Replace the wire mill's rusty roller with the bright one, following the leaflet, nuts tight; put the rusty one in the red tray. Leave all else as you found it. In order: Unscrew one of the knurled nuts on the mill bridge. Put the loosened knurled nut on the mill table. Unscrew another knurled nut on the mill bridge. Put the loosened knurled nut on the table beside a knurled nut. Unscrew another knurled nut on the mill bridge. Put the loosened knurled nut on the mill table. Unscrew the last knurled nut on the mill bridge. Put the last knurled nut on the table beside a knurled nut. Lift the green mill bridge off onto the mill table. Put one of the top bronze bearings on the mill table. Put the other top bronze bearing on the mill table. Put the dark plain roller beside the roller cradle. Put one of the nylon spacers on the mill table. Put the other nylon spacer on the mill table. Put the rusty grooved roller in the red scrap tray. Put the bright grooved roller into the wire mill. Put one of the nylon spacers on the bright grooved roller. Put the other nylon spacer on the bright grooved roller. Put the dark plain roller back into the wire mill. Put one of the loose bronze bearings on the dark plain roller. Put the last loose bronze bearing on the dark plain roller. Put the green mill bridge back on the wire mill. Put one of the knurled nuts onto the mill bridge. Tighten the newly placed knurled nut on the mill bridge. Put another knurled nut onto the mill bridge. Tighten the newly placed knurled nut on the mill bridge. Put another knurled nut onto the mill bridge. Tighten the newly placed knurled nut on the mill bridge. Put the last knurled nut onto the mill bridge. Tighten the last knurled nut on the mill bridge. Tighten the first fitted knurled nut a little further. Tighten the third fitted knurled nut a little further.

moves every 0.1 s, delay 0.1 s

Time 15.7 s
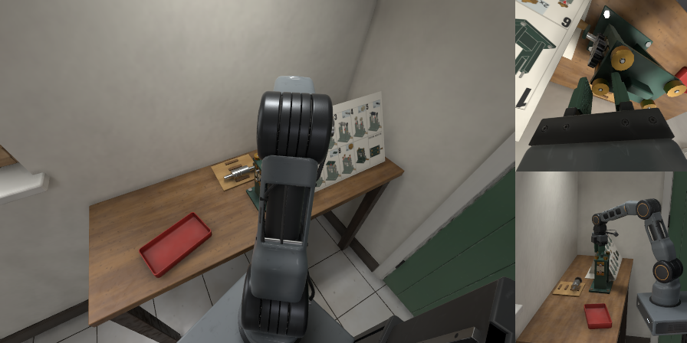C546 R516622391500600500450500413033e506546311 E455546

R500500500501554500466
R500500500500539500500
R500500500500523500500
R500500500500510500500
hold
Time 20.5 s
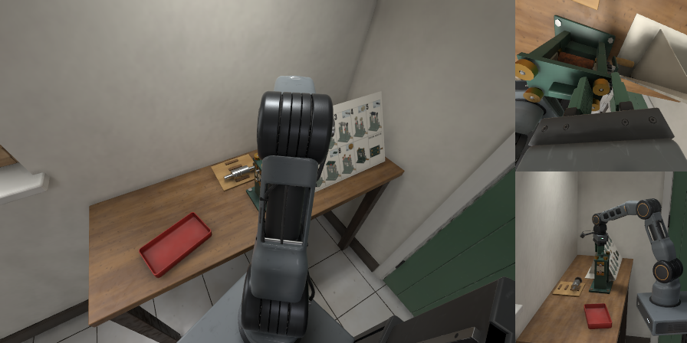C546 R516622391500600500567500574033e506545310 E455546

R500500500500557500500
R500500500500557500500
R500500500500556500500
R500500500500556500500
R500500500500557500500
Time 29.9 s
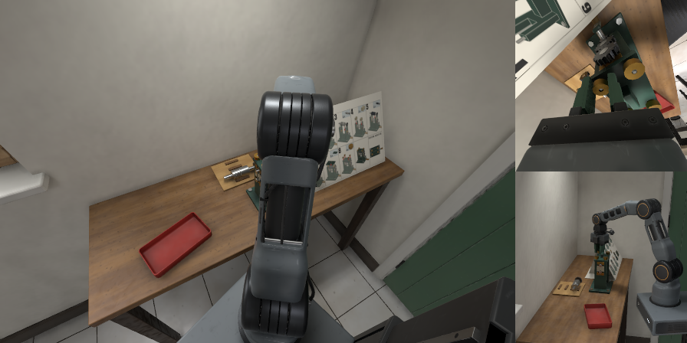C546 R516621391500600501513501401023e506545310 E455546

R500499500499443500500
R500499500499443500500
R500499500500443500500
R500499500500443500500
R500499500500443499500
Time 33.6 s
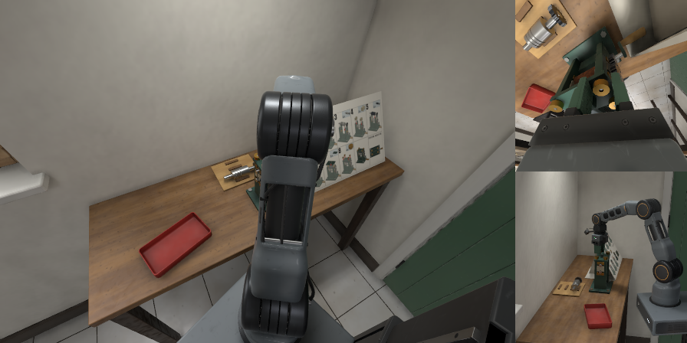C546 R516621391500600500600500499033e506545310 E455546

R500500500501556500500
R500500499500557500500
R500500500500557500500
R500500500500557500500
R500500500500557500500
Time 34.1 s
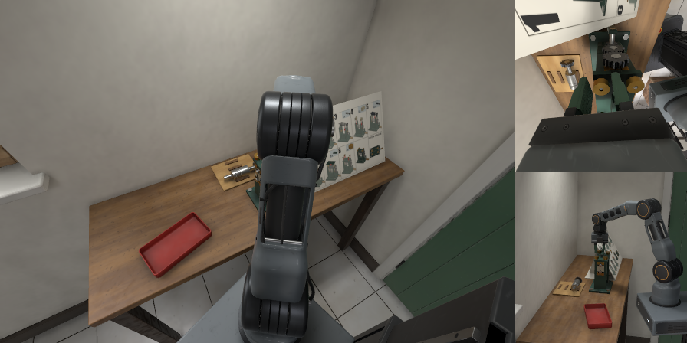C546 R516621391500600500550500413033e506545310 E455546

R500500500500557500500
R500500500501557500500
R500500500501557500500
R500500500500557500500
R500500500500557500500
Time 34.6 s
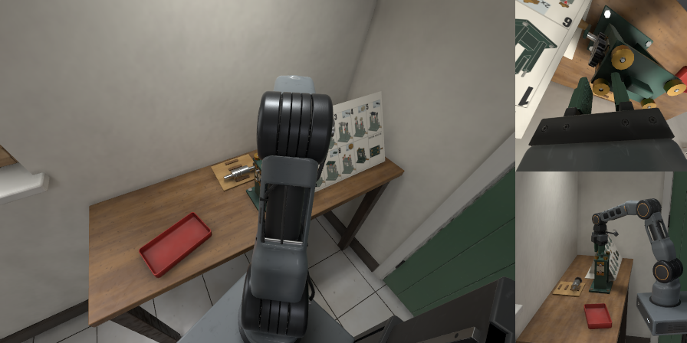C546 R516621391500600501450500414033e506545310 E455546

R500500500500554500467
R500500500500539500500
R500500500500522500500
R500500500500510500500
hold
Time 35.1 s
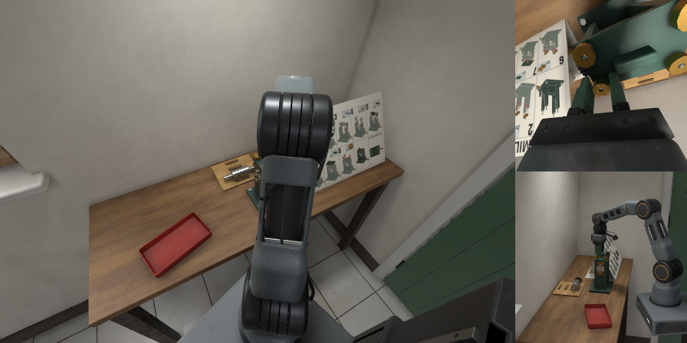C546 R516621391500600500403500476024e506545310 E455546

hold
hold
hold
R500500500500478500500
R500499500500456500500
R500499500500446500500
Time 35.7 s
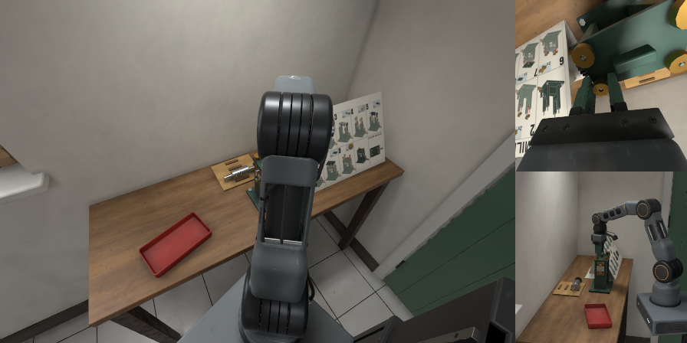C546 R516621391500600500406500467023e506545310 E455546

R500499500500446500500
R500499500500446500500
R500499500500446500500
R500499500500446500500
R500499500500447500500
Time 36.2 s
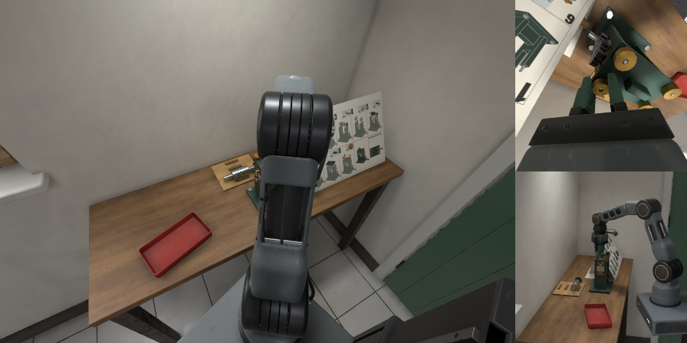C546 R516621391500600500476500403023e506545310 E455546

R500499500500446500500
R500499500500446500500
R500499500500446500500
R500499500500446500500
R500499500499446500500
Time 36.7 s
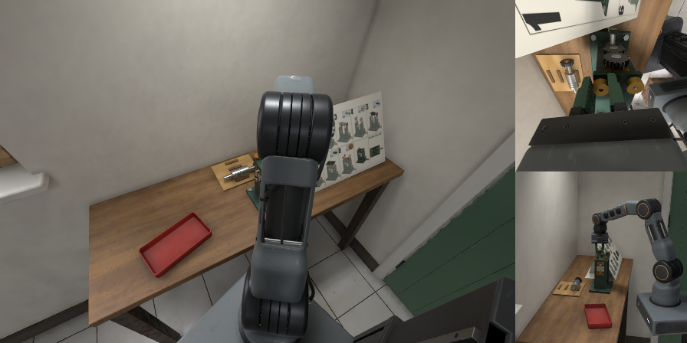C546 R516621391500600501568501427023e506545310 E455546

R500500500499447500500
R500500500500447500500
R500499500500446500500
R499499500500446500500
R499499500500446500500
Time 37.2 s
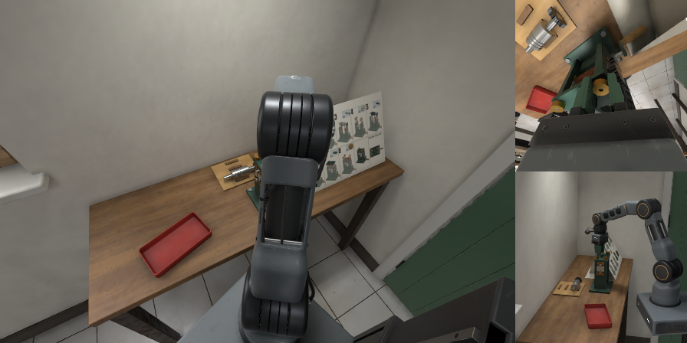C546 R516621391500600500599500516023e506545310 E455546

R499499500500446500500
R499500500500446500500
R499499500500446500500
R499499500500446500500
R499499500500446500500
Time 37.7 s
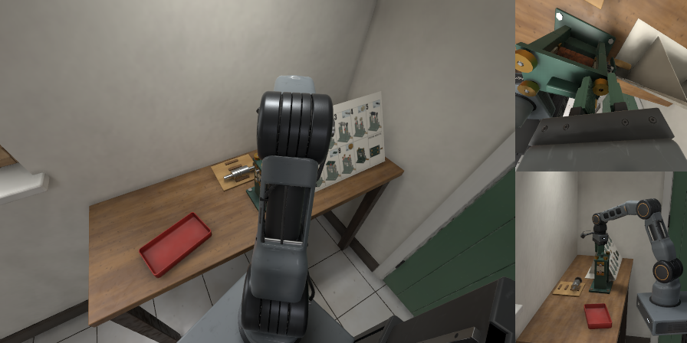C546 R516621391500600500540500592023e506545310 E455546

R499499500500446500500
R499499500500446500500
R499499500500446500500
R499499500500446500500
R499499500500450500500
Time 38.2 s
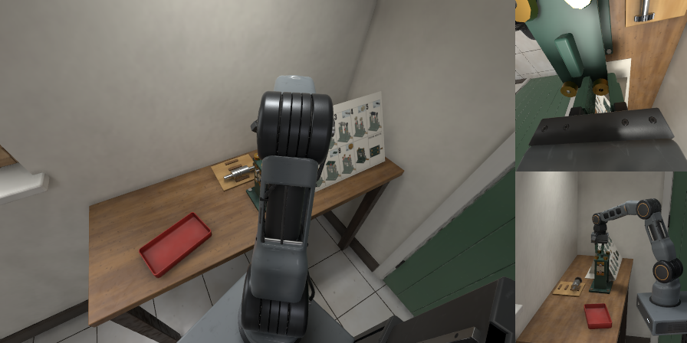C546 R516621391500600501445499584023e506545310 E455546

R500498500500468500500
R500497500
hold
hold
hold
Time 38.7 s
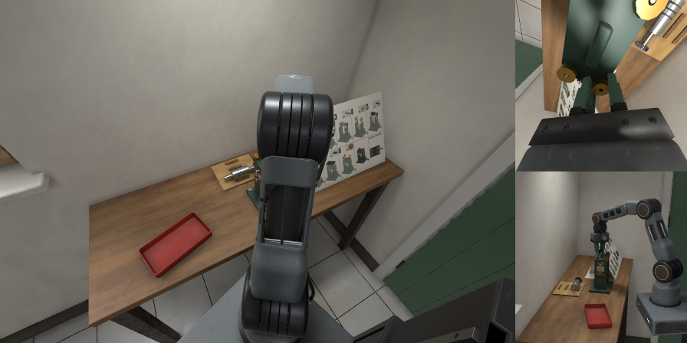C546 R516620391500600501413499549023e506545310 E455546

R500489500
R500478497500502500500
R501470487500514500500
R503471474500528500500
R505482458500538500500
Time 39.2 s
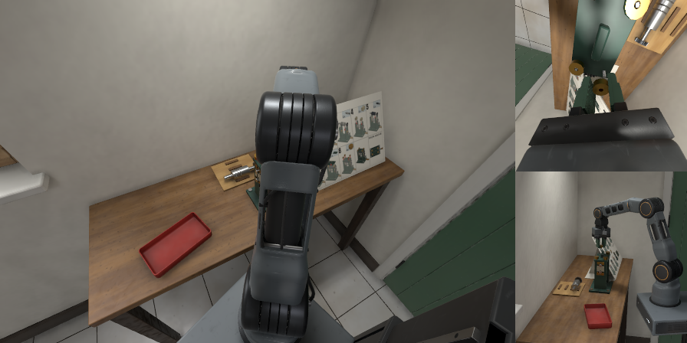C546 R517611387500600501421499561023e505543306 E455546

R506498447499543500500
R506518447499545500500
R506534454499545500500
R505547464499545500500
R503553473500545500500
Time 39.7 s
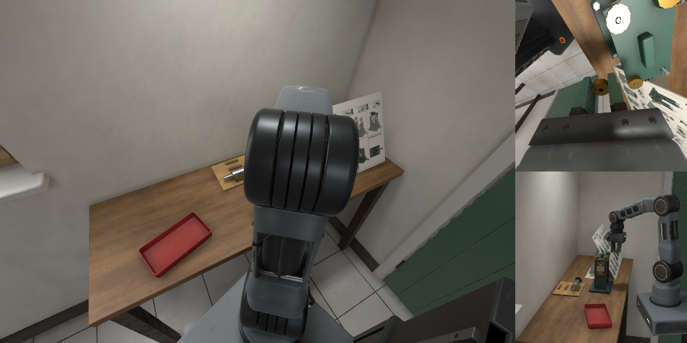C546 R520618363500600501488499599023e503538285 E455546

R502556480500546500500
R501558485500546500500
R501559490500545500500
R501558494500544500500
R501553496500540500500
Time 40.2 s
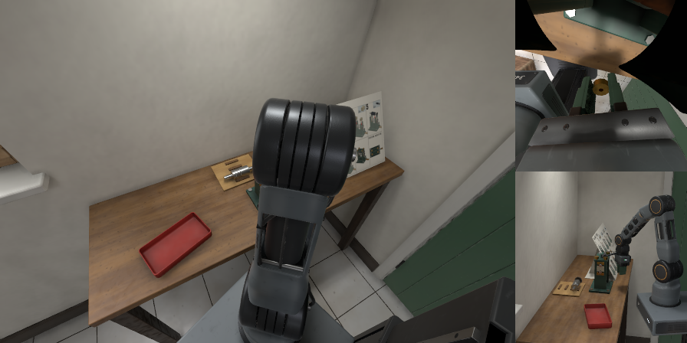C546 R520649354500600500566500575023e505539292 E455546

R500544498500533499500
R500531499500520499500
R500519500
R500513500
R500511500
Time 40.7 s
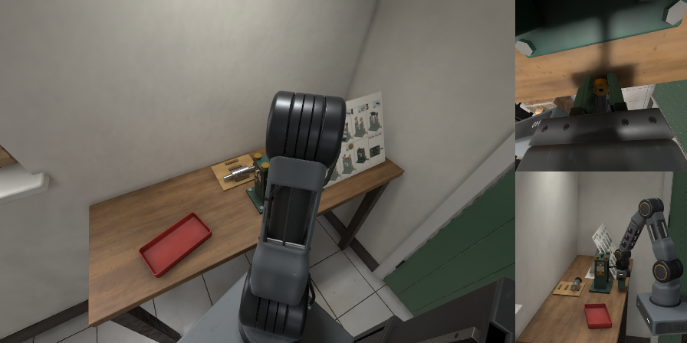C546 R521667353500600500590500544023e509545309 E455546

R500507500
R500502500
hold
hold
R500501500500500500511
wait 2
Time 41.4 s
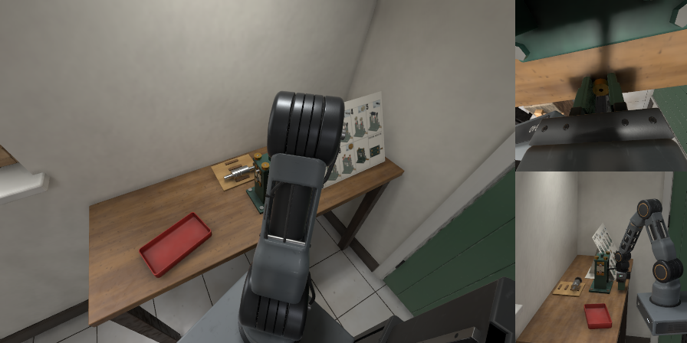C546 R521669353500600500590500544023e510546311 E455546

hold
hold
hold
R500494501
R500485500
R500476500500510500500
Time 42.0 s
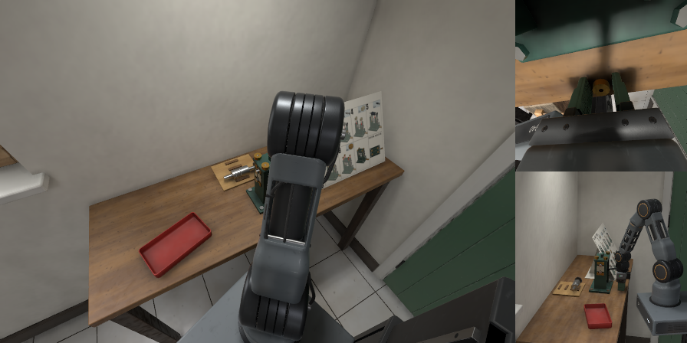C546 R521669353500600500590500544034e510546311 E455546

R500468500500528500500
R500463501500541500500
R500461501500546500500
R500461501500548500500
R500461502500548500500
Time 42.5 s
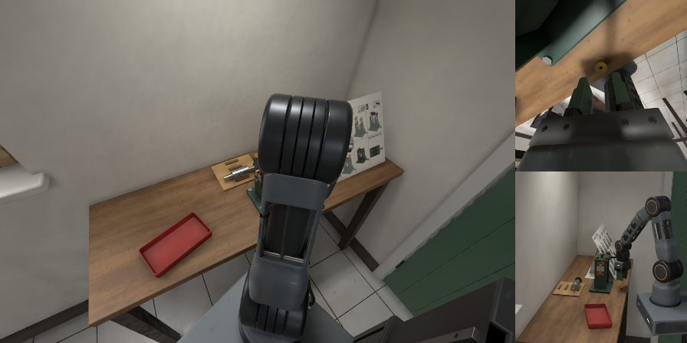C546 R521652353500600500600500493034e506540296 E455546

R500461503500547500500
R500461504500547500500
R500461505500548500500
R500462505500548500500
R500462507500547500500
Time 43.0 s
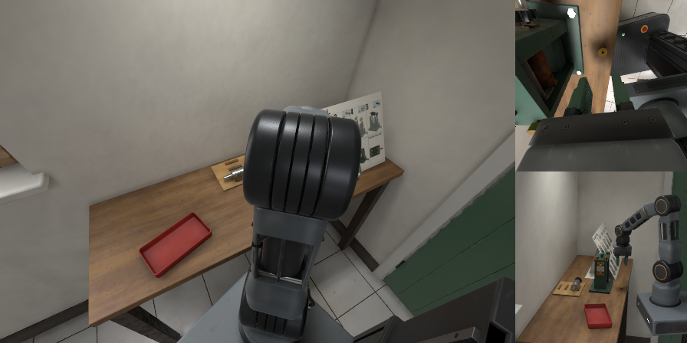C546 R521631355500600500558500419034e503537284 E455546

R501462509500547500500
R501463512500547500500
R501465516500547500500
R501471522500547500500
R501480529500548500500
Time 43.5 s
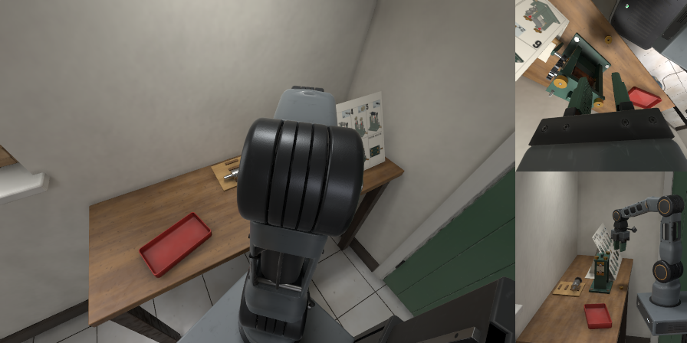C546 R521610360500600500476500403034e502537281 E455546

R501494533500548500500
R501510533501547500500
R502522528501546500500
R501529521501544500500
R500530514501533500500
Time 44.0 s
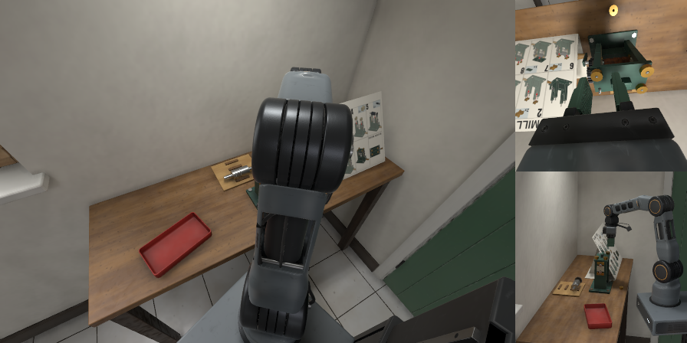C546 R522610376500600500410500456034e505540295 E455546

R500530506500516500500
R500522501500504500466
R500511499
hold
R500500500
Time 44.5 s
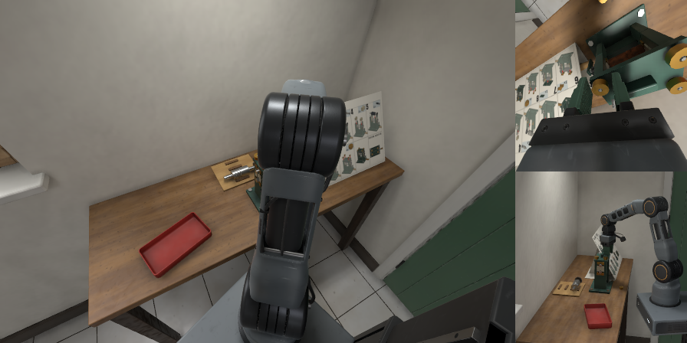C546 R522622379500600500401500485031e506542301 E455546

hold
hold
hold
hold
R498500500500477500500
R498500500500453500500
